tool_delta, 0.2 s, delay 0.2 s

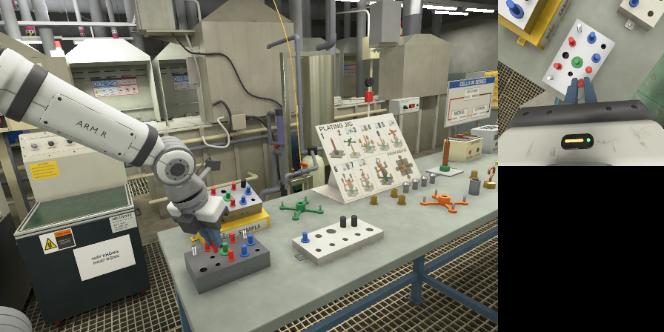R -105 309 546, 18 92 36, 89 1 -45, 11. Base. Camera 415, -2 26 96, 100 9 0

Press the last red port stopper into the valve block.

R498500507500501500489 B500500500
